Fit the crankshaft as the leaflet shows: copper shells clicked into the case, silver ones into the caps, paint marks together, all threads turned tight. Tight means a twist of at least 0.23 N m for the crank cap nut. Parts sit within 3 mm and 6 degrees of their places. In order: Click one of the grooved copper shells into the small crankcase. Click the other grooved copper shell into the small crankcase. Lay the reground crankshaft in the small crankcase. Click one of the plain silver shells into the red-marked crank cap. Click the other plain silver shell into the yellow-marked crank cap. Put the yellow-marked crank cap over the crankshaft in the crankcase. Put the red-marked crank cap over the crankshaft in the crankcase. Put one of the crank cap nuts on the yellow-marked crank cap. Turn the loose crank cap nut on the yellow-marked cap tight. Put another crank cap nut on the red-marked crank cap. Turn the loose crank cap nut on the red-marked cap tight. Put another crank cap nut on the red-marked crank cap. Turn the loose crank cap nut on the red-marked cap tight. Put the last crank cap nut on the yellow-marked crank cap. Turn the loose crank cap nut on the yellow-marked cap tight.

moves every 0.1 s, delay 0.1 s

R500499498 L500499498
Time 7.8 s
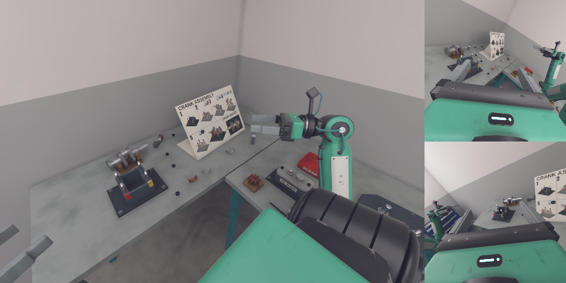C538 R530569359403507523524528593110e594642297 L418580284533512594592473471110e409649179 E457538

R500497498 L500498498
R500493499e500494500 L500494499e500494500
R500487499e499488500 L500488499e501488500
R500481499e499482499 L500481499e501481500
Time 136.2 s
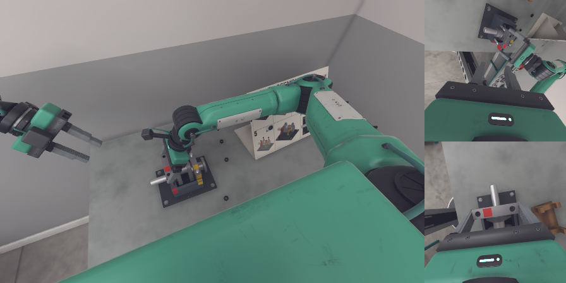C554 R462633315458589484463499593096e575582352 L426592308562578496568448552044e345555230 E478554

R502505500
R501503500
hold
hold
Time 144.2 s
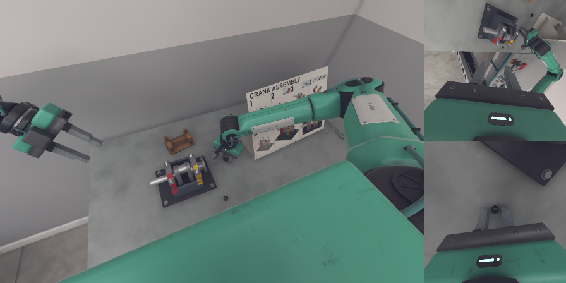C554 R517669345500600500412500548028e604578343 L426592308562578496568448552044e344556230 E478554

hold
hold
R500501498501500500472
R500499498
hold
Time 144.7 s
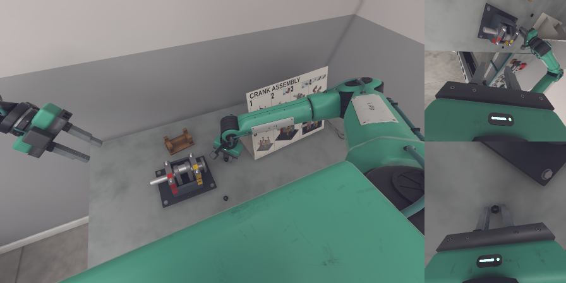C554 R517669345500600500412500548016e603578343 L426592308562578496568448552044e344556230 E478554

hold
hold
R501495499500499500500
R500490499500497500500
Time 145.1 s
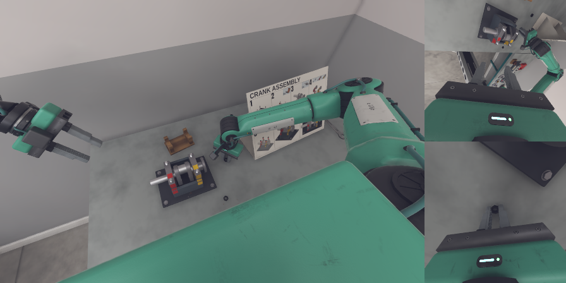C554 R516669344500600500412500548016e603578343 L426592308562578496568448552044e344556230 E478554

R499480498500490500500
R498471497500481500500
R495461494500470500500
R492456491500461499500
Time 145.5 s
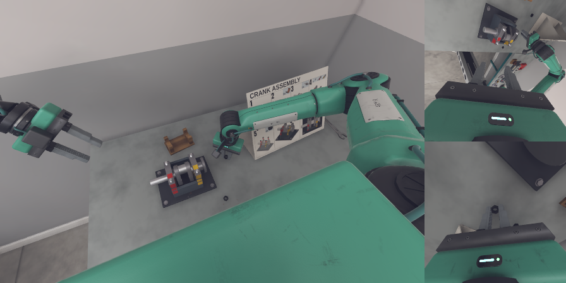C554 R516660344500600500405499530016e604575343 L426592308562578496568448552044e344556230 E478554

R488454488499455499500e491474510
R485455485499453499500e487474511
R482458481500453500500e482477511
R478462477500453500500
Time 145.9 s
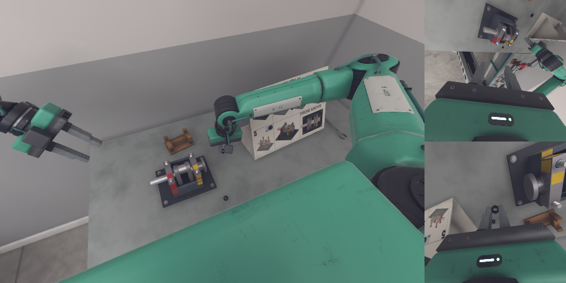C554 R511641339500600500406500467016e602564347 L426592308562578496568448552044e344556230 E478554

R474468473500453500500
R470474471500452500500
R468484469500452500500
R468493468500454499500e454494514
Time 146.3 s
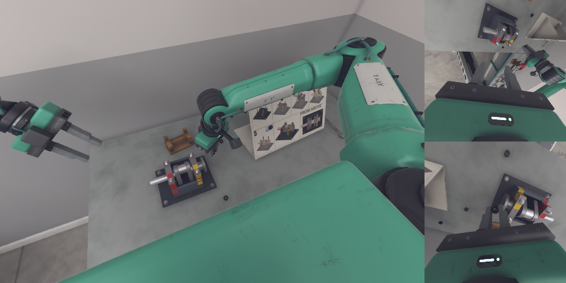C554 R500629328500600500447500415016e591557352 L426591308562578496568448552044e344555230 E478554

R472503471500459499500e456498511
R479510477500467500500
R488512486499479500500
R495508493500490501500
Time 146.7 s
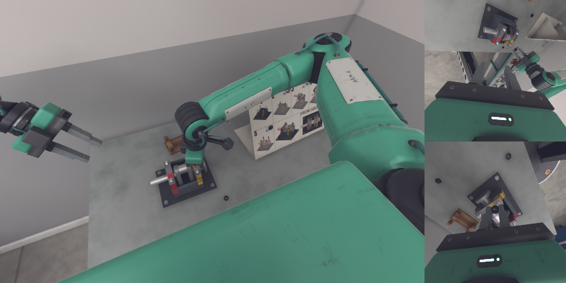C554 R490631317501600500499500400016e574557356 L426592308562578496568448552044e345555230 E478554

R499504498500497501500
R501501499
R501500500500500500500
R501499499
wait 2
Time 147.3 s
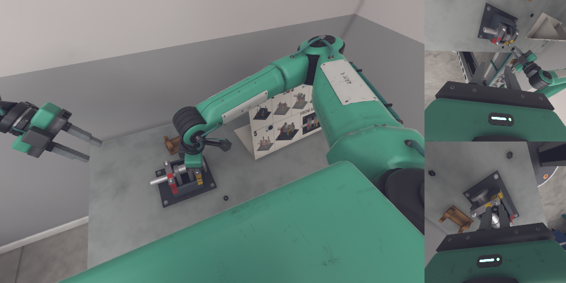C554 R488632316500600500504500400016e571558356 L426592308562578496568448552044e344555230 E478554

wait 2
R501503500
R500507500
R500511500
R500512500
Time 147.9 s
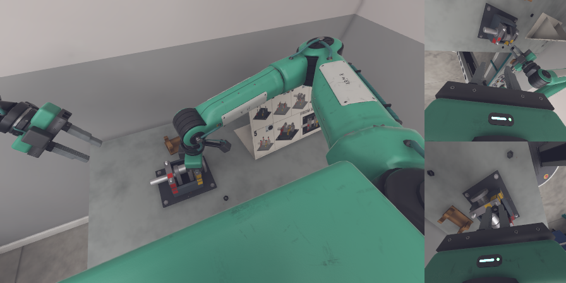C554 R488634317500600500504500400016e570559356 L426592308562578496568448552044e344555230 E478554

R501510500
R501507500
R501506499
R501506499
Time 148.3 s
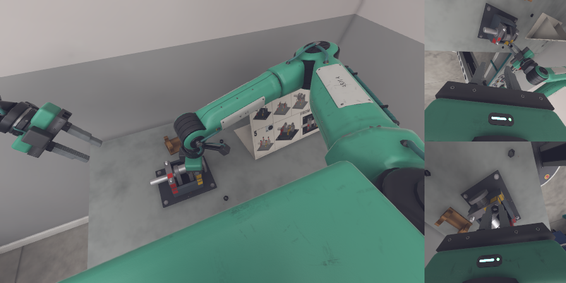C554 R488638317500600500504500400016e570562356 L426592308562578496568448552044e344555230 E478554

R501506500
R501503500
R501502500
hold
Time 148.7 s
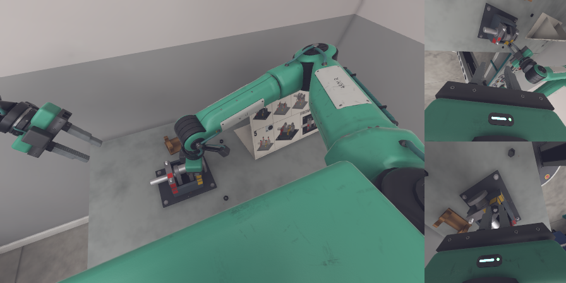C554 R488640317500600500504500400016e570563356 L426592308562578497568448552044e344555230 E478554

hold
R501501500500524500500
R501501501500548500500
R501501501500560500500
R502501500501560500500
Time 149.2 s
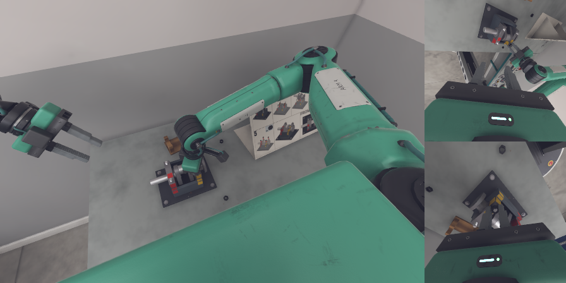C554 R488640317500600500473500404016e571565356 L426592308562578496568448552044e344555230 E478554

R502501500501561500500
R502501500500561500500e504513497
R502501500500561501500
R502501500500561501500
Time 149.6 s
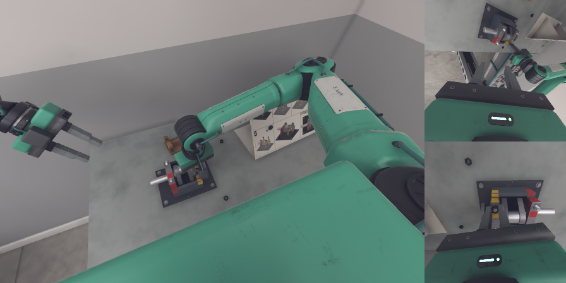C554 R488640317500600500410500457016e572571355 L426592308562578496568448552044e345555230 E478554

R502501500500560500500
R502501500500561500500
R502501500501561500500
R502501500501561500500
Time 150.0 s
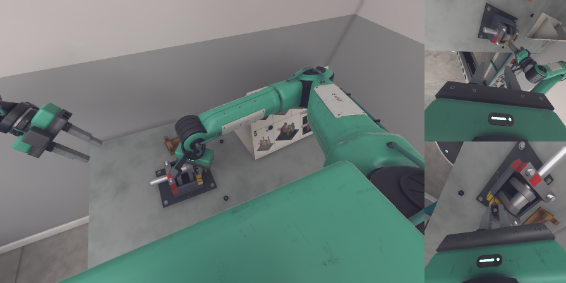C554 R488640317500600500408500540016e574577353 L426592308562578496568448552044e344555230 E478554

R502501500501562500500
R502502500501561501500
R502502500501561501500e503516494
R502502500501561500500
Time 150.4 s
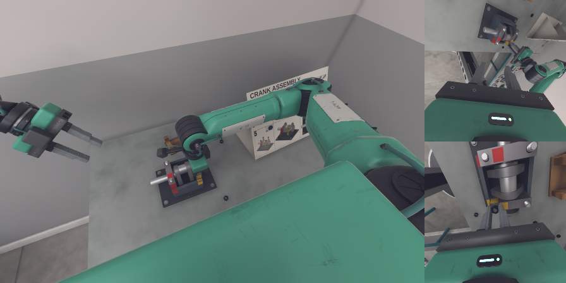C554 R488640317500600500471500596016e575585351 L426592308562578496568448552044e345556230 E478554

R501502500500561500500
R501502500501561500500
R502502500501560500500
R502502500501561500500
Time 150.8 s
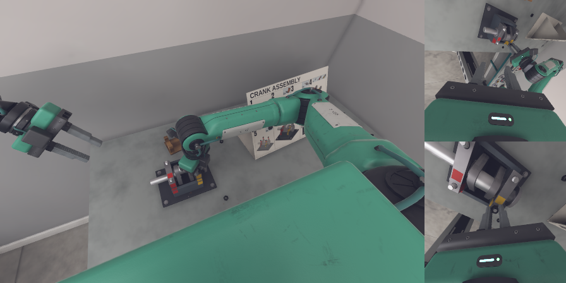C554 R488640317500600500554500584016e576592348 L426592308562578497568448552044e344555230 E478554

R502502500501561500500
R502502500501561500500e501514493
R502502501501561500500e500504498
R502502501501561500500
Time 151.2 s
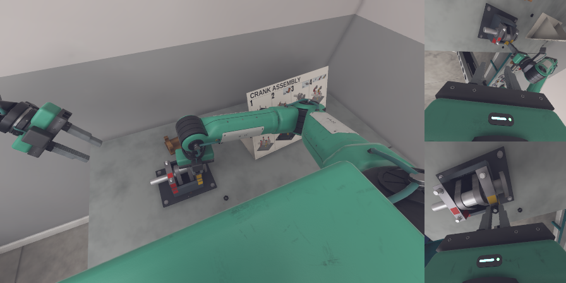C554 R488640317500600500599500515016e576599345 L426592308562578496568448552044e345555230 E478554

R502502501501561500500
R502502501501557500500e500518489
R503502501501538500500
hold
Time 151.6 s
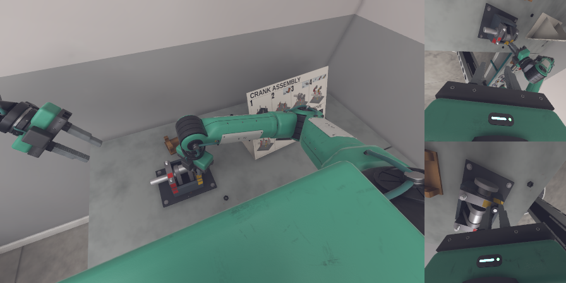C554 R488640317500600500577500436016e576604342 L426592308562578496568448552044e345555230 E478554

hold
hold
R502499500500500500500
hold
hold
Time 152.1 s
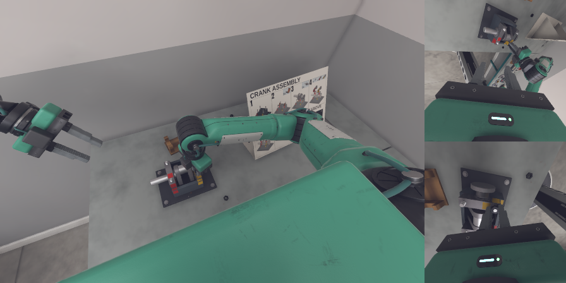C554 R488640317500600500568500426016e576605341 L426592308562578496568448552044e345556230 E478554

hold
R501499499
hold
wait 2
R502501500500500500510
